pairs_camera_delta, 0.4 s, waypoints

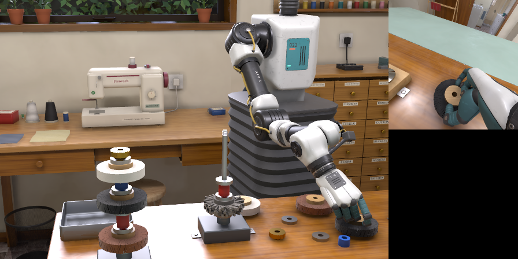R 396 221 1226, 39 86 33, 25 24 -94, 32, tips 16 16 109, 15 80 110, 6 45 63, -10 43 56, -22 41 51. Base. Camera 551, 0 -97 -25

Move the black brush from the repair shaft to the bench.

position x=-1 y=-17 z=-4 rotation rx=+0.1 ry=+0.0 rz=+0.0 grip=+2 thumb thumb_x=-1 thumb_y=-3 thumb_z=+2 index index_x=+0 index_y=+0 index_z=+0 middle middle_x=+0 middle_y=+0 middle_z=+6 ring ring_x=+0 ring_y=-1 ring_z=+5 little little_x=+1 little_y=-1 little_z=+4 | base forward=+0 left=+0 turn_left=+0.0
